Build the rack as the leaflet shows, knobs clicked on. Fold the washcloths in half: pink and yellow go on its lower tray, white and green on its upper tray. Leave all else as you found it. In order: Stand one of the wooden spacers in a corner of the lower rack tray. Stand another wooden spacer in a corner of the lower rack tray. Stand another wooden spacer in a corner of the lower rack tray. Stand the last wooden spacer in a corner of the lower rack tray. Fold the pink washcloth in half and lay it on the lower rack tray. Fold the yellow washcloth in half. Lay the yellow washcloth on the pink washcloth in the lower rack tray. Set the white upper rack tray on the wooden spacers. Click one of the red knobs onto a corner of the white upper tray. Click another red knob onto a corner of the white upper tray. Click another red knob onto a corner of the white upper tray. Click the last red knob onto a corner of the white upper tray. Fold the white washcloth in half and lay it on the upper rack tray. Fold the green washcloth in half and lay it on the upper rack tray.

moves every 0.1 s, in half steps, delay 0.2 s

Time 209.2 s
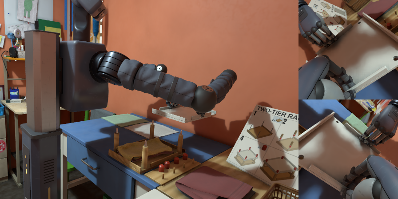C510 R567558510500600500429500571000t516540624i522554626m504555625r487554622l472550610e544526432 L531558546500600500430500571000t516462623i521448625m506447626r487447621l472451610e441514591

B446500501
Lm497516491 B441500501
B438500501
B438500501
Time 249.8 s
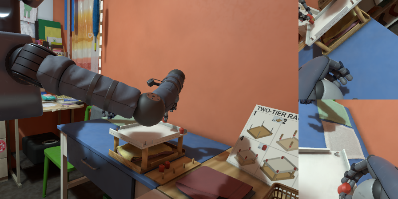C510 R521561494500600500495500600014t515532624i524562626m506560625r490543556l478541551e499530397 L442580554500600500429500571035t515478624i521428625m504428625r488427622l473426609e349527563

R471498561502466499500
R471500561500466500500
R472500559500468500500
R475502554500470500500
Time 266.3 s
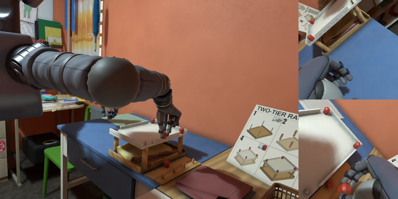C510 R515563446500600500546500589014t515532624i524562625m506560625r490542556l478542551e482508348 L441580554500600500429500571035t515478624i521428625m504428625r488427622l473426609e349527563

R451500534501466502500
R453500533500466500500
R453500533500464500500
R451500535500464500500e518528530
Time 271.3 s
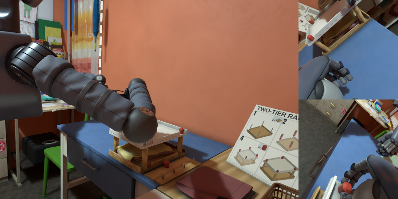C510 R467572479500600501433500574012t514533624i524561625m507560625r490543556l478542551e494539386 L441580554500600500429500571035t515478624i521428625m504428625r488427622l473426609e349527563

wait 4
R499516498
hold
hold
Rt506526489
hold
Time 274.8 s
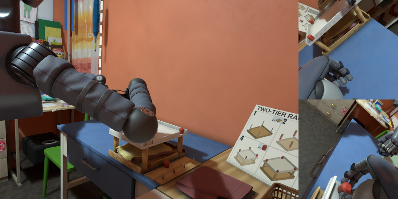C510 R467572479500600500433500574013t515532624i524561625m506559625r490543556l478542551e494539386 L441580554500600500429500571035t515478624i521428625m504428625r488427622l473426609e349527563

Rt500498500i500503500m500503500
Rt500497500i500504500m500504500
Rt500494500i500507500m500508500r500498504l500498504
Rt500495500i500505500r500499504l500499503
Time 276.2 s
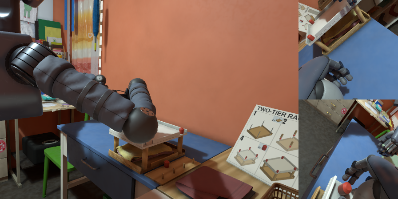C510 R467572479500600500433500574030t515524624i524569625m506569625r490541566l478540559e494539386 L441580554500600500429500571035t515478624i521428625m504428625r488427622l473426609e349527563

R511458493500508500500
R524448490500516500500
R539464482500524500500
R550488477500532500500
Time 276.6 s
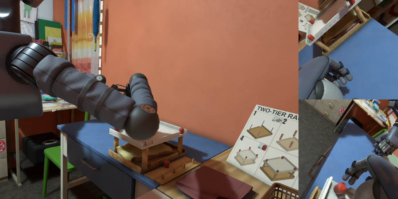C510 R469566478500600500436500577030t515524624i524569625m506569625r490540566l479539560e495537386 L441580554500600500429500571035t515478624i521428625m504428625r488427622l473426609e349527563

R553500474500536500500
R555502473500536500500i500501500m500501500
R555500473500536500500
R556500475500536500500
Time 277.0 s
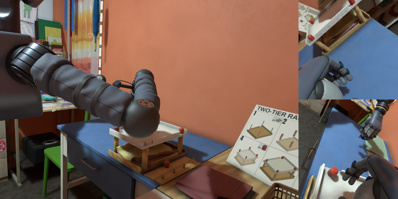C510 R480563473500600500457500590030t515524624i524569625m506569625r490540566l479539560e494532377 L442580554500600500429500571035t515478624i521428625m504428625r488427622l473426609e349527563

R554500476500536500500
R554502476500536500500t500499500
R555500473500534500500
R555500473500534500500
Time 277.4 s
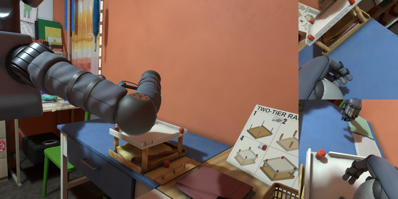C510 R492563468500600500483500599031t515524624i524570625m506570625r490540566l479539560e492527367 L441580554500600500429500571035t515478624i521428625m504428625r488427622l473426609e349527563

R556500475499536498500
R554502476499536498500i500501500m500501500
R553500474500536500500
R553500474500536500500
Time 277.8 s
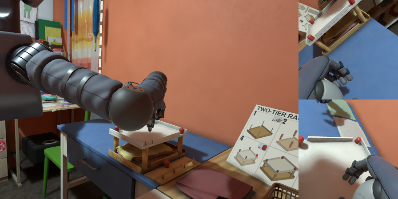C510 R505563462500600500510500599032t515523624i524570625m506570625r490540566l479539560e489522361 L441580554500600500429500571035t515478624i521428625m504428625r488427622l473426609e349527563

R556500475500534500500
R554504476500534500500t500499500
R548518477499534498500
R539532482499532498500
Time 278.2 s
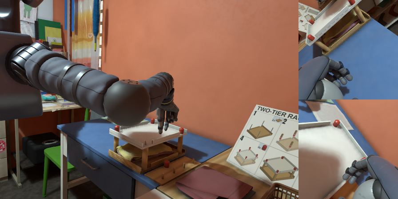C510 R517563456499600500537500593033t515523624i524571625m506571625r490540566l479539560e487519357 L441580554500600500429500571035t515478624i521428625m504428625r488427622l473426609e349527563

R522540490500524500500
R507544496500514500500
R500534500
R498520501500502500500
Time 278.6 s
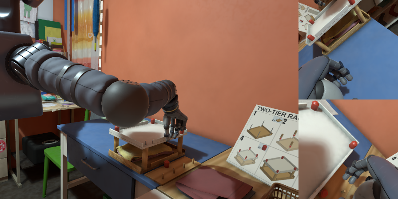C510 R523569453500600500554500584034t514523624i524571625m506571625r490540566l479539560e487519356 L441580554500600500429500571035t515478624i521428625m504428625r488427622l473426609e349527563

R498508501
hold
R500500500
hold
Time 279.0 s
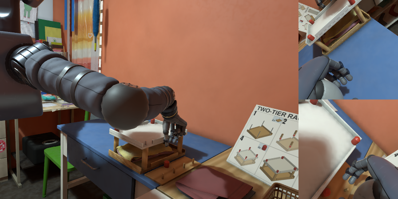C510 R523575453500600500557500582034t514523624i524571625m506571625r490540566l479539560e487520356 L441580554500600500429500571035t515478624i521428625m504428625r488427622l473426609e349527563

R500500500500502500500
R499506502500504500500
R499516502500506500500
R499530504501512502500
R498540509503516503500
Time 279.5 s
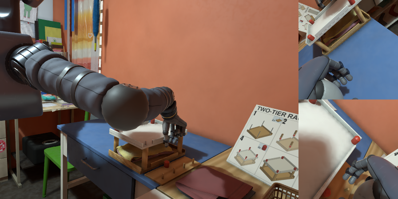C510 R523575453500600500558500582034t514523624i524571625m506571625r490540566l479539560e487521356 L441580554500600500429500571035t515478624i521428625m504428625r488427622l473426609e349527563

R498546509503514503500
R497548505502512501500e503514510
R497546503e503512510
R501540502500502500500e500518506
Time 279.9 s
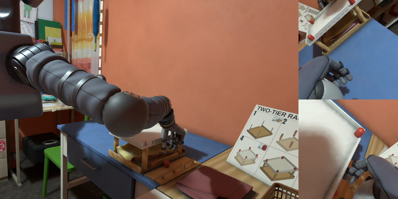C510 R523585455497600502566500575034t514523624i524571625m506571625r490540566l479539560e487525358 L442580554500600500429500571035t515478624i521428625m504428625r488427622l473426609e349527563

R500536500
R500532500
R500526500
R498518501
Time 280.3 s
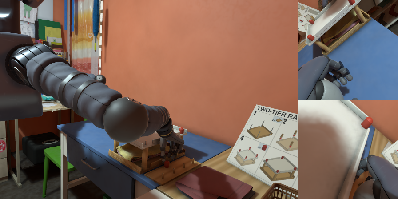C510 R523594455497600502568500573034t514522624i524571625m506571625r490540566l479539560e487528360 L442580554500600500429500571035t515478624i521428625m504428625r488427622l473426609e349527563

R498512501
R500508500
hold
hold
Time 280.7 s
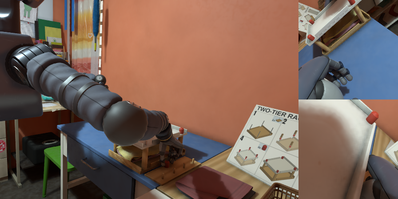C510 R523597455497600502568500573034t514522624i524571625m506571625r490540566l479539560e487530360 L441580554500600500429500571035t515478624i521428625m504428625r488427622l473426609e349527563

hold
Rt501504500i500495500m500495500
hold
Rt500504500i500495500m500495500
Rt500504500i500495500m500495500
Ri500495500m500495500
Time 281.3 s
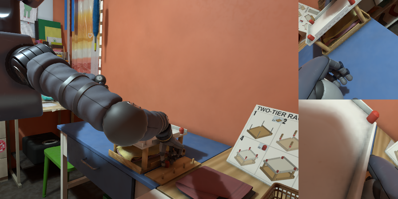C510 R523598455497600502568500573029t515524624i524569625m506569625r490540566l479539560e487530360 L441580554500600500429500571035t515478624i521428625m504428625r488427622l473426609e349527563

Rt500503500i500495500m500495500
Rt500504500i500495500m500495500
Rt500499500i499495500m500495500
Rt500502499i499499499m500499499
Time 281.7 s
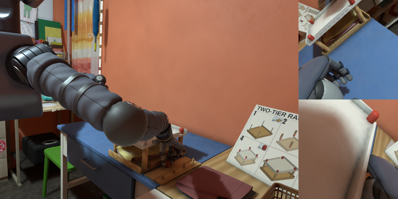C510 R523598455497600502568500573019t515529624i524562625m506562625r490540566l479539560e487530360 L441580554500600500429500571035t515478624i521428625m504428625r488427622l473426609e349527563

Rt501507498i499498498m500498498r500500499l500500499
Rt501513497i499497498m500498498r500500497l500500497
Ri499495499m500496499l501500497
Rr500500497
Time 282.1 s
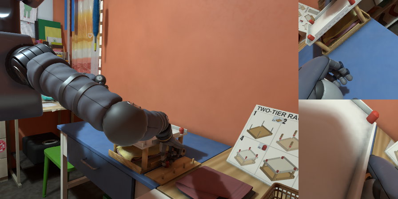C510 R523598455497600502568500573017t515528624i524560625m506559625r490540566l479539560e487530360 L441580554500600500429500571035t515478624i521428625m504428625r488427622l473426609e349527563

Rm500495498r500500497l501501497
Ri499494498
Rr500500497l500500498
Rr500500497l500500498
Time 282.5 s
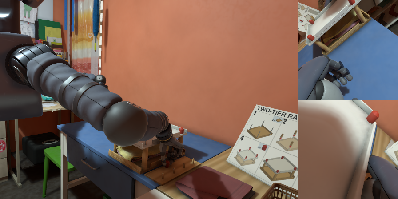C510 R523598455497600502568500573015t515530624i524561626m507560625r490540562l479539556e487530360 L441580554500600500429500571035t515478624i521428625m504428625r488427622l473426609e349527563

R500494500
R499484498r500501497l500501498
R501466498
R505444497
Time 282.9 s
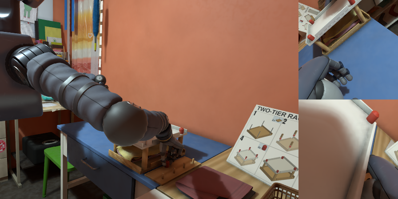C510 R523597455497600502568500573015t515530624i524560625m507559625r490540559l479540553e487530360 L442580554500600500429500571035t515478624i521428625m504428625r488427622l473426609e349527563

R505428497500496500500r499501499l500501499
R501424498500492500500
R501424498500490500500
R501426498500488500500r500502499
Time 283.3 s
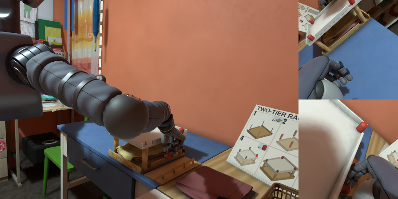C510 R524588455498600502568500574015t515530624i524560625m507559625r490541557l479541552e487525358 L442580554500600500429500571035t515478624i521428625m504428625r488427622l473426609e349527563

R498432499500484500500
R491440498500478500500
R486454495500472500500
R481474492500468500500
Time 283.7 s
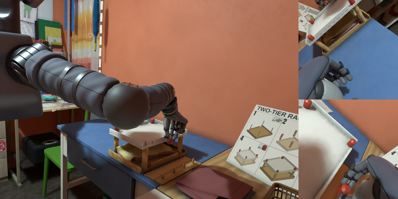C510 R524570454498600502560500580015t515530624i524560625m507559625r490543556l478541551e487519356 L441580554500600500429500571035t515478624i521428625m504428625r488427622l473426609e349527563

R477488492500466500500
R475496492501464502500
R475498492501464502500
R475498492500464500500
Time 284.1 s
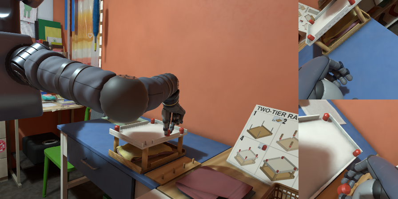C510 R519563453498600501539500592015t515530624i524560625m507559625r490543556l478541551e486516354 L441580554500600500429500571035t515478624i521428625m504428625r488427622l473426609e349527563

R473498493500464500500
R473500493500466500500
R475500492498466501500
R475498492498464501500
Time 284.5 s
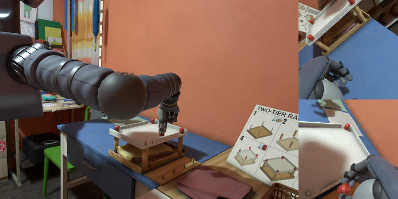C510 R514563451497600501512500599015t515530624i524560625m507559625r490543556l478541551e485514353 L441580554500600500429500571035t515478624i521428625m504428625r488427622l473426609e349527563

R476498494501464502500
R476500494501466502500
R475500492500466500500
R475498492500466500500
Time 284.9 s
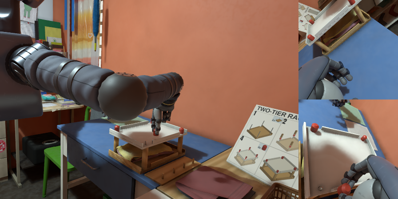C510 R508562449497600500485500599015t515530624i524560625m507559625r490543556l478541551e486515353 L441580554500600500429500571035t515478624i521428625m504428625r488427622l473426609e349527563

R475500492500466500500
R478502493500468500500
R480508495498474501500
R486514495498482501500
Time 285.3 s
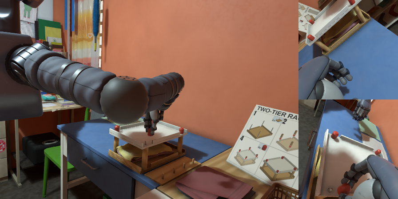C510 R503562447497600499460500592015t515530624i524560625m507559625r490543556l478541551e486517355 L441580554500600500429500571035t515478624i521428625m504428625r488427622l473426609e349527563

R491518498500490500500
R496516499t500511497i500496499
R500510500
R500504500
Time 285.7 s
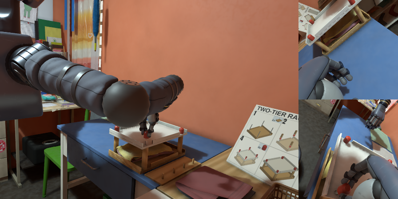C510 R500565447497600498447500585015t515530624i524560625m507559625r490543556l478541551e487519356 L441580554500600500429500571035t515478624i521428625m504428625r488427622l473426609e349527563

hold
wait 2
R502500499
hold
R501502502
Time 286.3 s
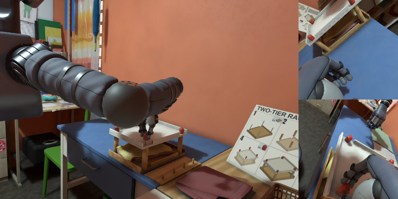C510 R499566447497600498447500585015t515530624i524560625m507560625r490543556l478541551e487519356 L441580554500600500429500571035t515478624i521428625m504428625r488427622l473426609e349527563

R501506502
R500508500
R499508498
R499508498
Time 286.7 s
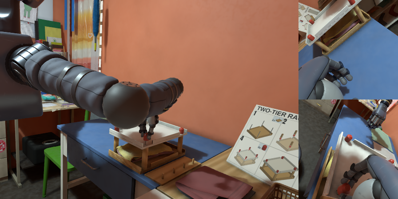C510 R500567447497600498447500585015t515530624i524560625m507560625r490543556l478541551e487520356 L441580554500600500429500571035t515478624i521428625m504428625r488427622l473426609e349527563

R500508500
R500508500
R500508500
R500508500e503494503
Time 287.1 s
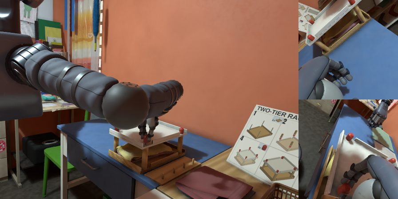C510 R500569447497600498447500585015t515530624i524560625m507560625r490543556l478541551e487520356 L441580554500600500429500571035t515478624i521428625m504428625r488427622l473426609e349527563

R498510501
R500508500500500500500
R500508500
R500506500
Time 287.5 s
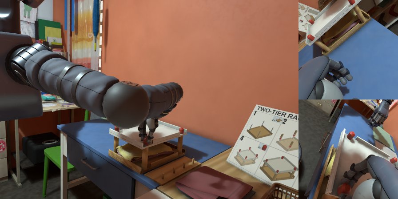C510 R500571447497600498447500585015t515530624i524560625m507560625r490543556l478541551e487519356 L441580554500600500429500571035t515478624i521428625m504428625r488427622l473426609e349527563

hold
hold
R500506500t503517494i498492497m499493497r500500501
R499510498t504525490i497487495m499489495
R499512498t504526490
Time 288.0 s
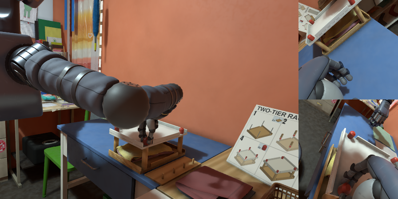C510 R500572447497600498447500585014t514531624i524560625m507560625r490543556l478541551e487520356 L441580554500600500429500571035t515478624i521428625m504428625r488427622l473426609e349527563

R499514498i498487495m499489495r500500499
hold
R500514500
hold
R499516498
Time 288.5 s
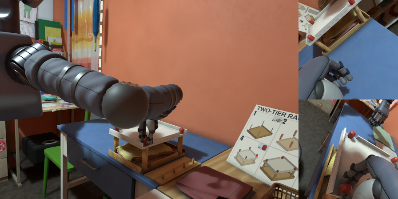C510 R500572447497600499447500585012t514532623i525559625m506558624r490543556l478541551e487520356 L441580554500600500429500571035t515478624i521428625m504428625r488427622l473426609e349527563

hold
hold
Rt505526490m500491497
R499516498
hold
